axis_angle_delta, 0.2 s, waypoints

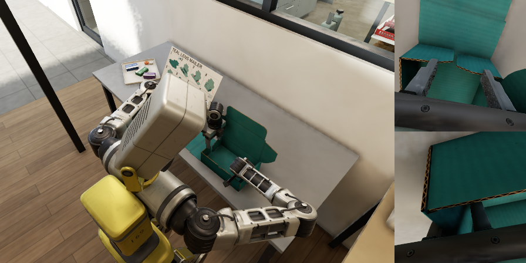R 464 -141 814, 47 -2 -88, 5 100 1, 27. L 488 82 863, 2 0 -100, 100 -4 2, 67. Base. Camera -140 -371 1791, 50 45 -74, 67 -74 0

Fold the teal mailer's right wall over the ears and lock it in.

right position: -0.1 -0.6 -0.4; rotation: -0.89 0.17 -0.42 0.3; gripper: 1.8
left position: -0.3 0.1 -1.0; rotation: 0.19 0.98 -0.09 0.8; gripper: 6.8
base: 0.0 0.0 0.0
